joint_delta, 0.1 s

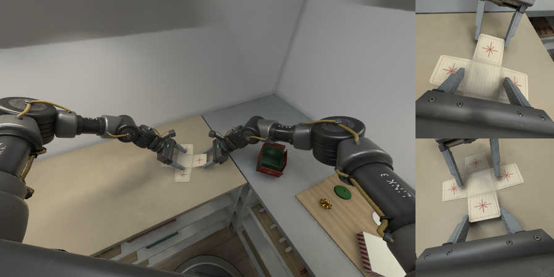R joints 79 6 -112 67 -29 21 -118, 562 84 816, -9 66 -74, 99 14 0, 66. L joints 84 43 -121 92 -19 17 -119, 548 191 817, 10 -67 -74, -99 -14 0, 87. Torso joints 728. Base. Camera 129 12 1424, 68 10 -73, 14 -99 0

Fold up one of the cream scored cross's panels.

R514501507514492499510491 L500500500499500500500501 B500500500
